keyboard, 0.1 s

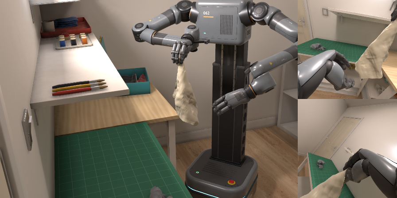R 123 435 1503, -28 80 -53, -36 -60 -71, 0, tips 15 46 120, 24 54 123, 6 57 124, -13 52 121. L 286 619 1386, -46 70 55, 80 5 60, 40, tips 17 -18 124, 26 -75 125, 6 -75 125, -15 -75 121. Base. Camera 1581, -2 38 93, 100 6 0

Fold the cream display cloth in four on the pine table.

B -2 0 -3.7
